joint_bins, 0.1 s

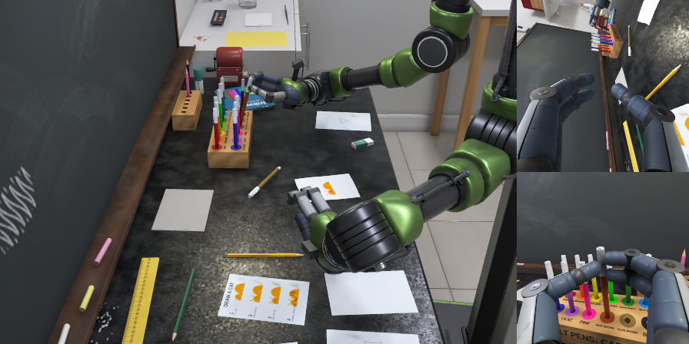R joints 29 -1 68 99 -94 -33, 546 -240 154, 91 33 24, 34 -94 2, 3, tips 0 -10 129, 12 9 130, -12 10 130. L joints 49 -12 106 40 -109 -100, 377 262 159, 46 -87 -15, -13 10 -99, 22, tips 0 20 146, 12 -19 147, -12 -18 146. Torso joints 659. Base. Camera 326 1044 734, 13 -83 -54, -99 -14 -2

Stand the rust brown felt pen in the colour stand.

127 129 126 128 128 127 0 128 128 128 128 128 128 128 128 128 128 128 128 128 128 128 44 128 128 128 128 128 128 128 128 128 128 128 128 128
